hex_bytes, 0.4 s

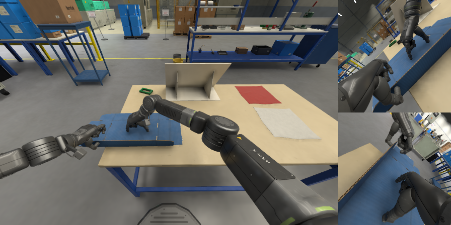R -182 520 392, -2 100 1, -100 -2 -1, 70, tips 15 -13 122, 15 100 125, 6 44 74, -10 40 66, -21 39 59. L -337 485 315, 6 96 27, -23 28 -93, 26, tips 18 -19 106, 17 -76 108, 6 -44 74, -10 -40 67, -21 -39 60. Base. Head 0 39. Camera 534, 0 69 72, 100 0 0

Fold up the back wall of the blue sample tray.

8008008008008008006E180080080080080080080080080080080080080080080080B83F7FD800800800BA180980C80D800800800800800800800800800800800800800800800800800
